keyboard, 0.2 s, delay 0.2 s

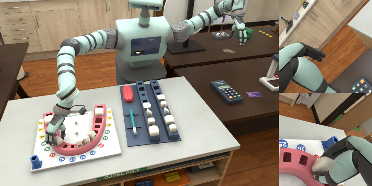R -326 669 604, 0 100 0, -60 0 -80, 23, tips 12 21 104, 17 57 105, 3 57 105. L 512 440 1100, 0 100 0, -26 0 97, 81, tips 13 10 103, 18 -89 104, 3 -90 105. Base. Camera 733, 0 58 81, 100 0 0

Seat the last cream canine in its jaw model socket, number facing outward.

R> r1 x15 thumb -1 -13 3 index 0 7 2 middle 0 5 1
